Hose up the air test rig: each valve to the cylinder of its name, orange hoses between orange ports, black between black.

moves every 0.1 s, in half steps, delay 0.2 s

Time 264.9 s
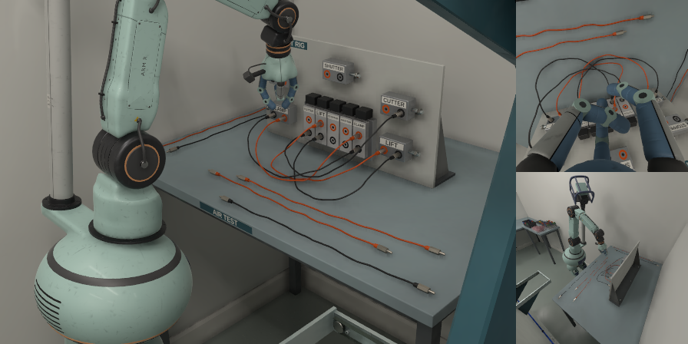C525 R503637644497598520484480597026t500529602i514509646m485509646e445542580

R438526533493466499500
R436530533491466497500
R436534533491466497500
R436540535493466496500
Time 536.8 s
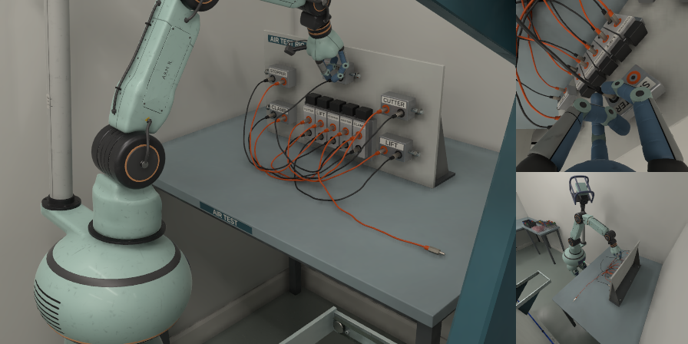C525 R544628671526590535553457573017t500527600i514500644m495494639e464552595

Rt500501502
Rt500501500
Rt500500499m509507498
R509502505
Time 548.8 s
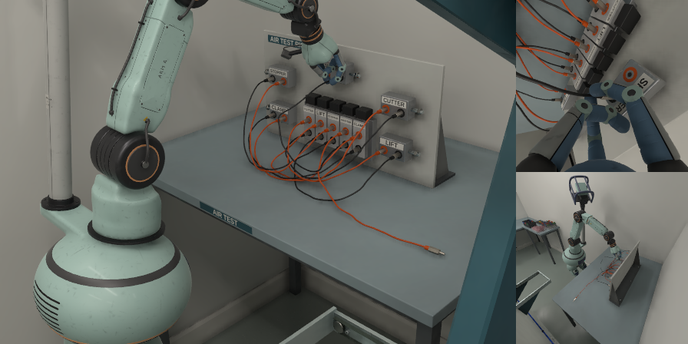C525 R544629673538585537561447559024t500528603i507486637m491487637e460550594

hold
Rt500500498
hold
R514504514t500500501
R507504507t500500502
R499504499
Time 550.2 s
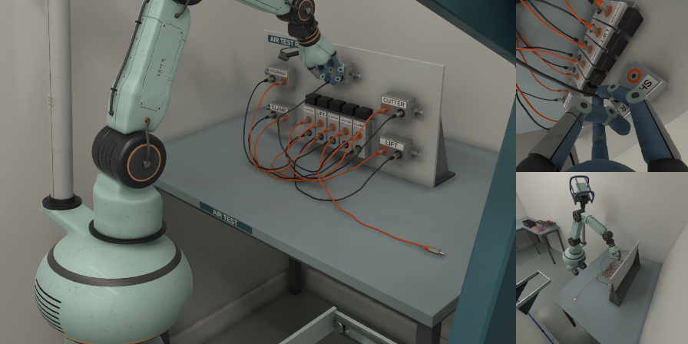C525 R542629670538585537561447559014t500528601i507497641m492497642e458548591

Rt500500502i505503502m496503502
Rt500500502i507504500m493504500
hold
Rt500500498i507504500m493504499
Ri506506503m494506503
Ri503507504m498506504
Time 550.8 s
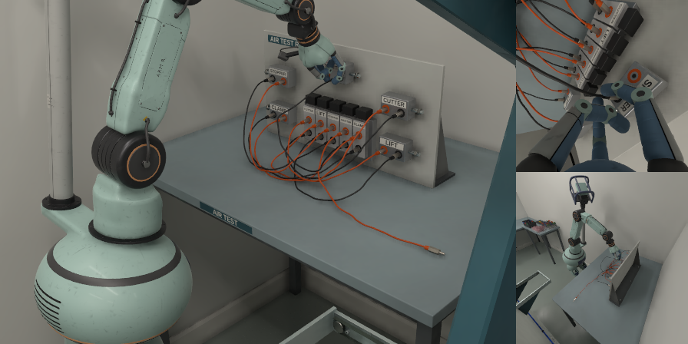C525 R542629670538585537561447559021t500528602i513501641m485501642e457548591

Ri500505503m502505503
Ri499503503m502503502
Rt500500501i499502502
Rm501501501
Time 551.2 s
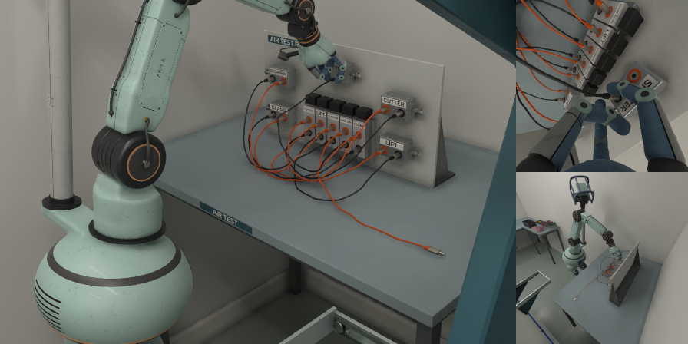C525 R542629670538585537561447559026t500528600i516508646m484508646e457548591

Rt500500502
Rt500500502
hold
R499498499
R497486497
R494470492
R490456485
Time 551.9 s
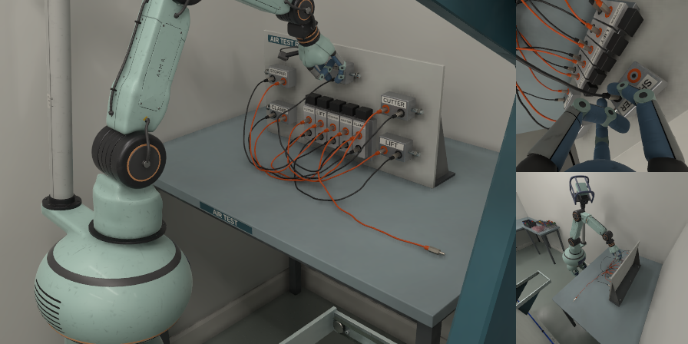C525 R542628670538585537561447559026t500528602i516509647m485508646e457548591

R484450473
R483450451499502501500
R488460428499506501500
R498474412496514504500
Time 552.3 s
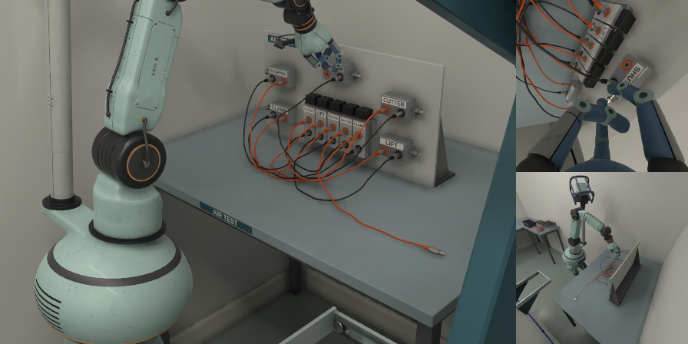C525 R539618663538585537561447559026t500528603i516509647m485508646e451544585

R506488404493524507500
R516500402493530507500
R523508403493534510500
R528512410493534510500
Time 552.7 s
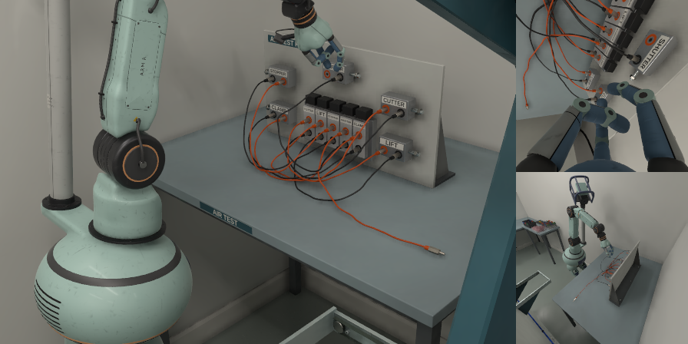C525 R540614642540587528572451549026t500528603i516509647m485508646e444541578

R531516416493534510500
R531520419495536511500
R531520424495536511500
R534520427496536510500
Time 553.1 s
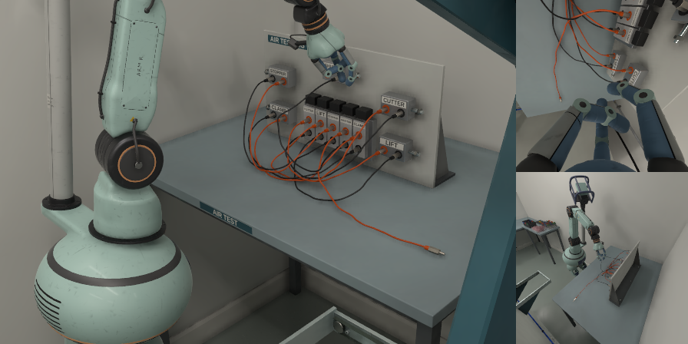C525 R546618623538591514586459531026t500528602i516509647m485508646e446541578

R532520431496536510500
R532522431497536511500
R535524434499534510500
R535526434500534511500
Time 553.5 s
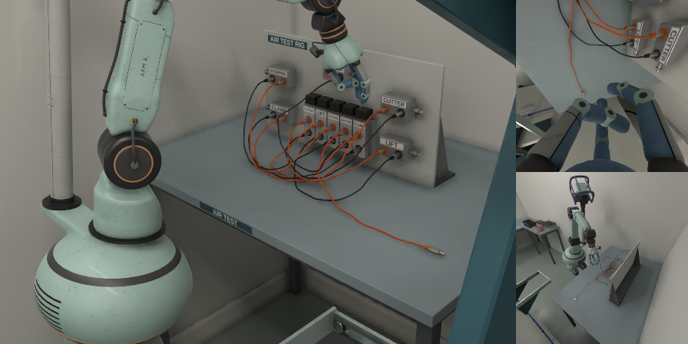C525 R553622607532595502595468506026t500528603i516509647m485508646e453543579

R535528434500536511500
R537530436500534511500
R537532436500534511500
R537534436502534510500
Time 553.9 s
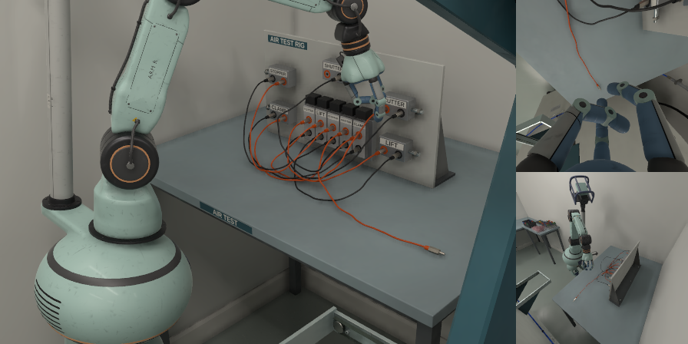C525 R561628592523597496595477481026t500528602i516509647m485508646e464547579

R537538436503534508500
R541544434504536510500
R541550434504534510500
R541558434506534508500
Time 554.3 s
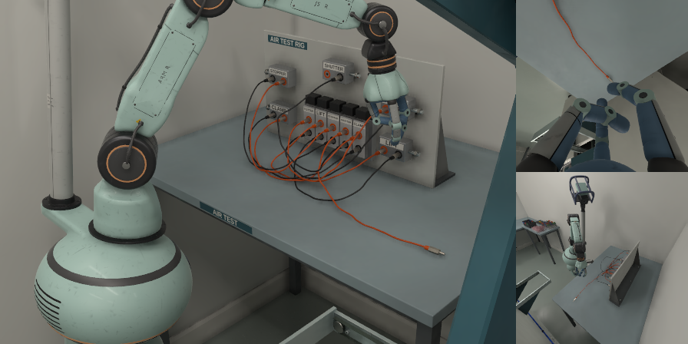C525 R569637578513599493588485455026t500528603i516509647m485508646e477554576

R538564437506534508500
R537572441504530507500
R533576451506526506500
R525576463504520504500
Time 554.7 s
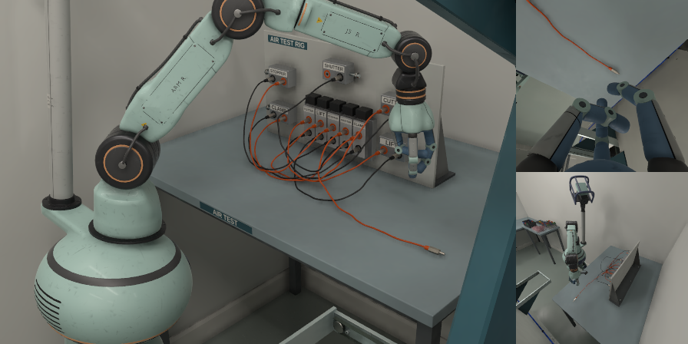C525 R578651564505600495575493434026t500528602i516509647m485508646e491564570

R516570471501512501500
R510560484
R505552491
R504538496
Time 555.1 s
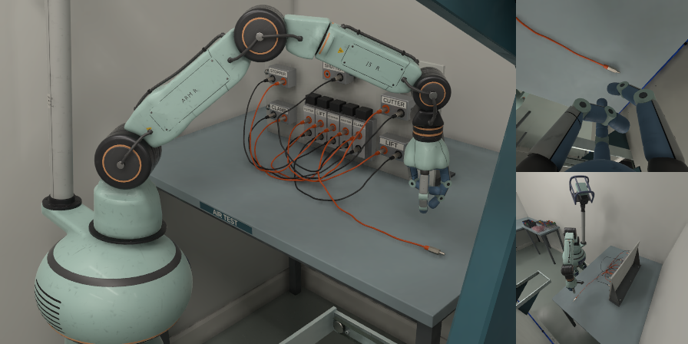C525 R582667558502600497568497427026t500528603i516509647m485508646e500573566

R501528499
R500516500
hold
hold
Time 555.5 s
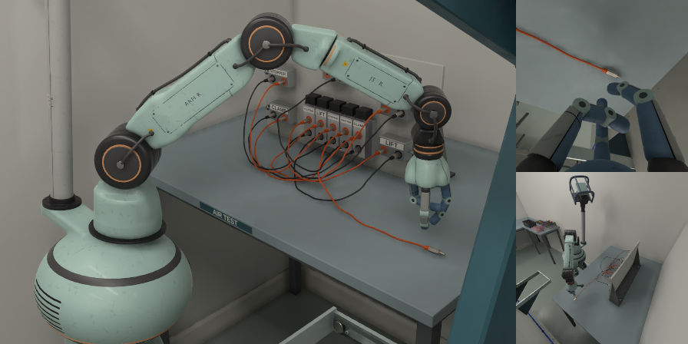C525 R582673557502600497568496427026t500528603i516509647m485508646e502576566

hold
R503514506500496500500
R506530511500490500500
R506540514500486500500
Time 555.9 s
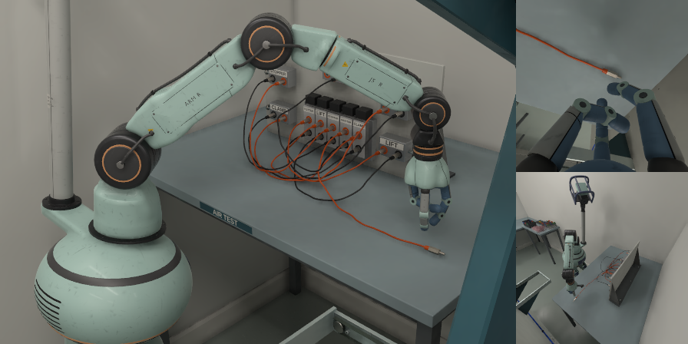C525 R582674557502600497569496428026t500528602i516509647m485508646e502576566

R505544513501486499500
R502544507501490499500
R503538503
R501530501
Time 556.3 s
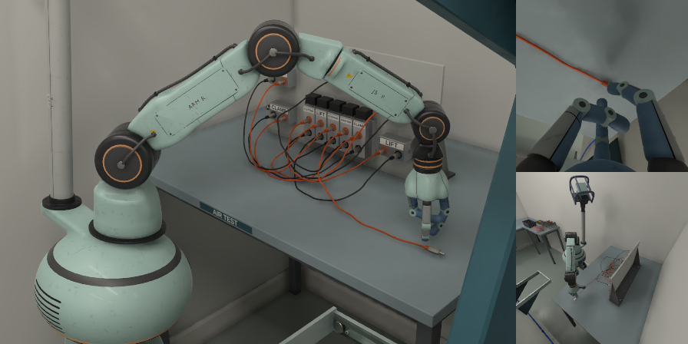C525 R583684560503600498575496434026t500528603i516509647m485508646e505580567

R500522500
R500514500
R500508500
R500504500
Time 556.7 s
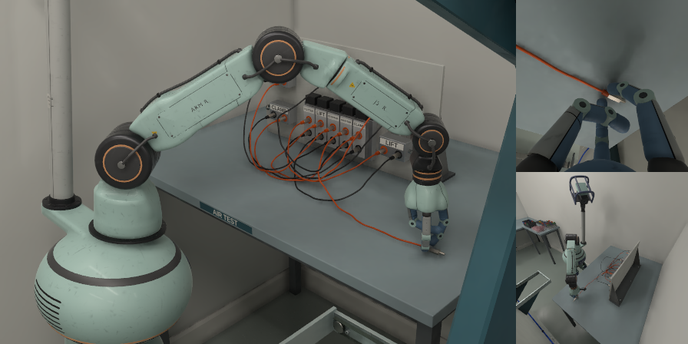C525 R584689560503600498576496435026t500528602i516509647m485508646e507583567

hold
hold
hold
Ri489494495m512493494
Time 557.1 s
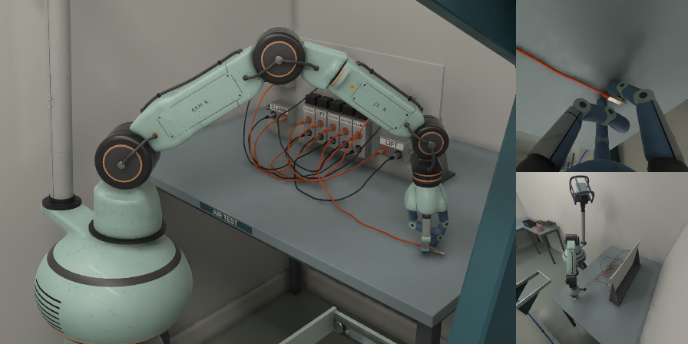C525 R584689560503600498576496435026t500528603i516509647m485508646e507583567

Ri488493494
Ri488493494m511494494
Ri488494493m511495494
Ri487496493m512496493
hold
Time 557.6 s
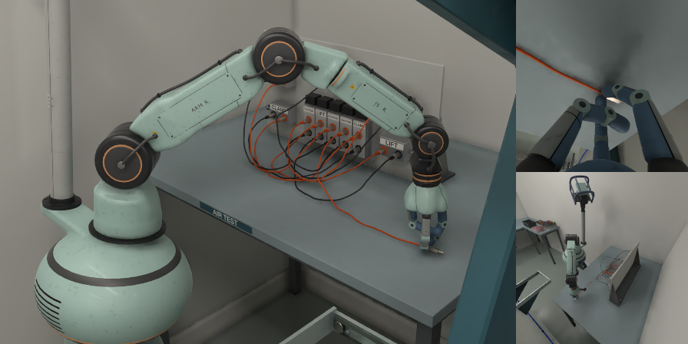C525 R584689560503600498576496435015t500528603i509502644m491502643e507583567

Ri488499493m512499493
Rm513499493
hold
hold
